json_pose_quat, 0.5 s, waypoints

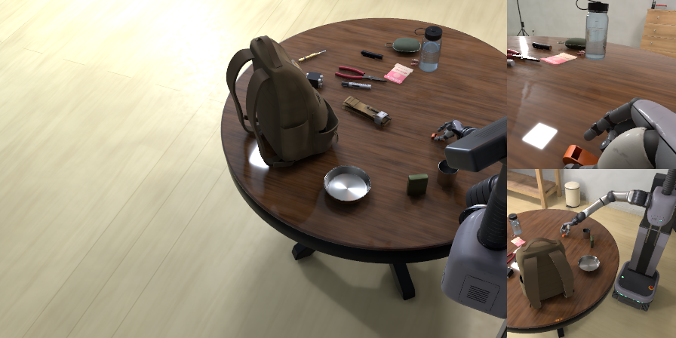R 288 -663 789, 71 2 -70, 3 -100 0, 19, tips 13 17 105, 13 61 105, 5 37 62, -9 34 56. Camera 96 790 2268, 37 -55 -75, -89 -45 -11
{"arm": {"position": [0.288, -0.663, 0.789], "rotation": [0.004, -0.923, -0.015, -0.384], "gripper": 0.019, "thumb": [0.013, 0.017, 0.105], "index": [0.013, 0.061, 0.105], "middle": [0.005, 0.037, 0.062], "ring": [-0.009, 0.034, 0.056]}}

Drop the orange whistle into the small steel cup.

{"arm": {"position": [0.306, -0.664, 0.766], "index": [0.013, 0.060, 0.105]}}
